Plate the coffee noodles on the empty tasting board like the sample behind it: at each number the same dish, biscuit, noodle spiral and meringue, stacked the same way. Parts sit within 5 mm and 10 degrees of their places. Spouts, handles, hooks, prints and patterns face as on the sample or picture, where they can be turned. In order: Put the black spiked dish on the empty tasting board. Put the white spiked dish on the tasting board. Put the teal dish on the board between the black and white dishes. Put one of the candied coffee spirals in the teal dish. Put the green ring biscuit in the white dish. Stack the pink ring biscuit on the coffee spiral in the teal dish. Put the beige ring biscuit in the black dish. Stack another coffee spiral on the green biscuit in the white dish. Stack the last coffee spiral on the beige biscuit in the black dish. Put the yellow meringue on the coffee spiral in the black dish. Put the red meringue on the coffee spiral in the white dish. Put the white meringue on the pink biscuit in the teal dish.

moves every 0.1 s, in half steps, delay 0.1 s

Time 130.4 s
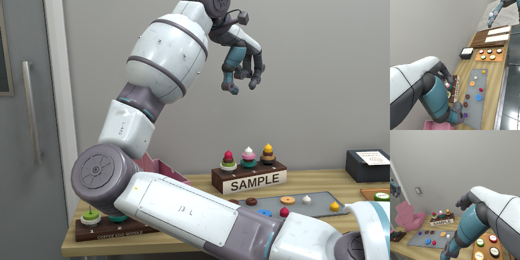C518 R632594533423563513493471596119t521486652i530630654m506630655e737664480 L530575545499600500436499423034t524479639i524404640m509446593e460599466

L574500576502506499500
L573500579502506499500
L571506580502506499500e559486565
L568516577e556488558
L557540566503504501500e539504541
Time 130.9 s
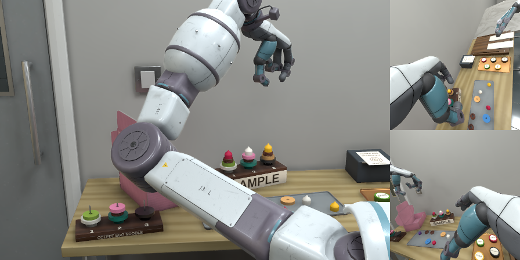C518 R632594533423563513493471596119t521486652i530630654m506630655e737664481 L551575566500600499432500427034t524479639i524404640m509446593e476595486

L542572548
L527594532502502499500
L515606522
L511606517e480550488
L509608512e480548486
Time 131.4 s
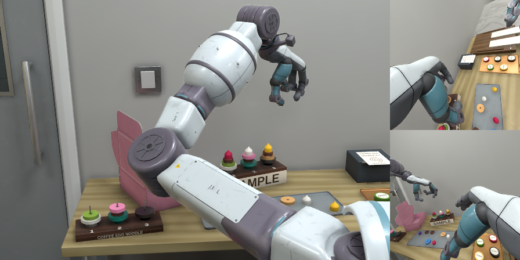C518 R632594533423563513493471596119t521486652i530630654m506630655e737664480 L562594578499600500430499428034t524479639i524404640m509446593e480603492

L507608508e478548483
L507608506499502498500e480548482
L504606505e483546483
L502608506e482544481
L503608503
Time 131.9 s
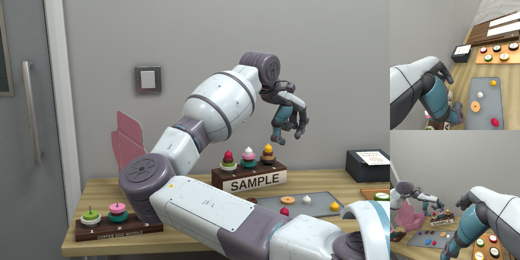C518 R632594533423563513493471596119t521486652i530630654m506630655e737664480 L564624581499600500430499429034t524479639i524404640m509446593e475616488

L501606502502500499500
L502604499
L501592502
L500572500e493522488
L500550500e494512490
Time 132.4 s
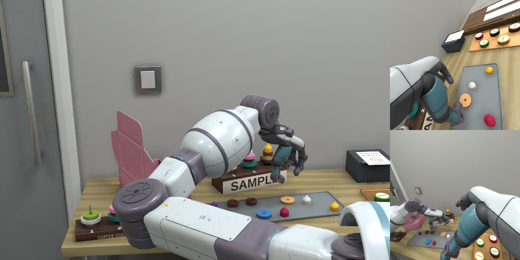C518 R632594533423563513493471596119t521486652i530630654m506630655e737664481 L565652581500600500429500429034t524479639i524404640m509446593e472628483

L500526500
L500514500
hold
hold
L500498500
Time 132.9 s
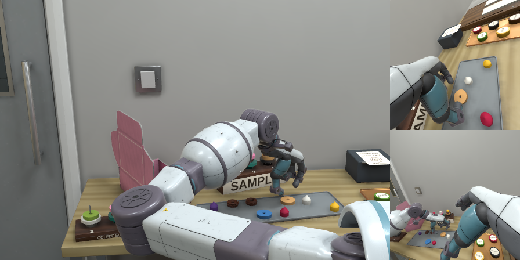C518 R632594533423563513493471596119t521486652i530630654m506630655e737664480 L565660581500600500430500429034t524479639i524404640m509446593e471630482

hold
L500502500
L500512500
L500524500
L500532500
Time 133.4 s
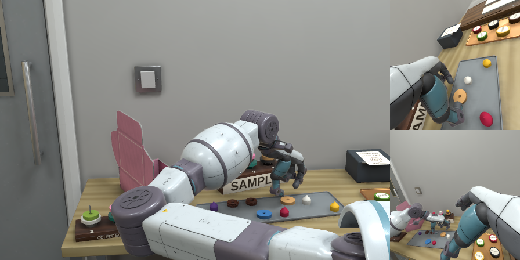C518 R632594533423563513493471596119t521486652i530630654m506630655e737664480 L565661581500600500430500429034t524479639i524404640m509446593e471630482

L500536500
L500532500
L500522500t500498497i500502497
L500514500t500495495i501505495
L499510498i501505496
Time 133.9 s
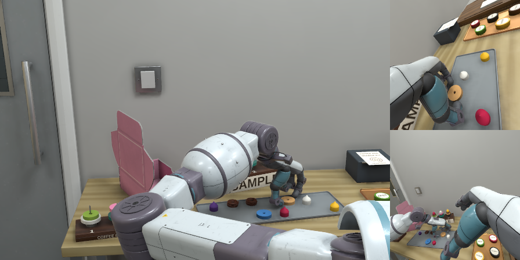C518 R632594533423563513493471596119t521486652i530630654m506630655e737664480 L564669582500600500430500429032t524478637i524406638m509446593e471633481

L500510500t500496497i501504498
L500508500i500504500
L500508500i500505500
Lt500498500
Lt500495500i500504500
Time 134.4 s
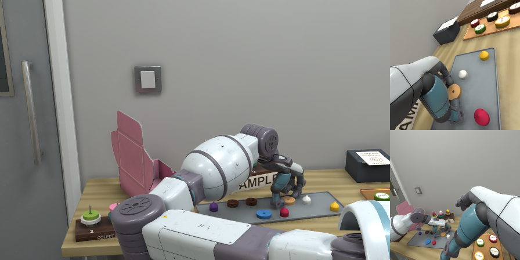C518 R632594533423563513493471596119t521486652i530630654m506630655e737664480 L565670581500600501430501429024t524473633i525413634m509446593e471634480

Lt500497500i500501501
Lt501500500m500500499
Lm500500497
L500504500t500499499i500501500
L500494500m500500497
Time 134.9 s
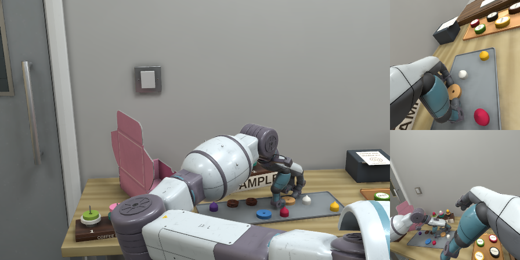C518 R632594533423563513493471596119t521486652i530630654m506630655e737664480 L565670581500600501430501429022t524472633i525413635m509446591e471634480

L500480500t500499500m500500498
L500462500i500502500m500500498e500480506
L500448500e501474508
L500428500t500499500e504472509
L500410500e507468512
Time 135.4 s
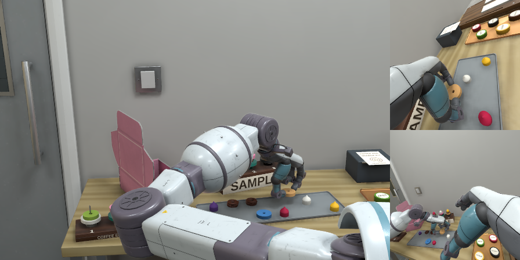C518 R632594533423563513493471596119t521486652i530630654m506630655e737665481 L565661581500600500430500429021t524472633i525414635m509446588e471631481

L499400498e508462514
L497396499
L498392501
L497392499498498501500
L496394500e515454518
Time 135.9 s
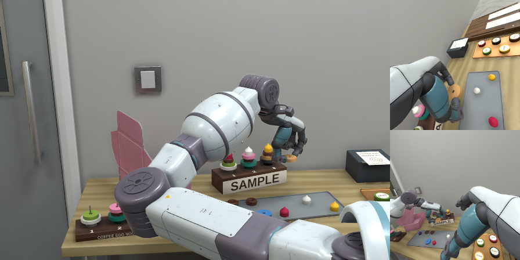C518 R632594533423563513493471596119t521486652i530630654m506630655e737664480 L564636581500600501430500429021t524471633i525414635m509446588e473621485

L495394498500498500500e515450516
L493394498500496500500
L493394498500494500500
L489394498501494502500
L483398494501492502500e514450508
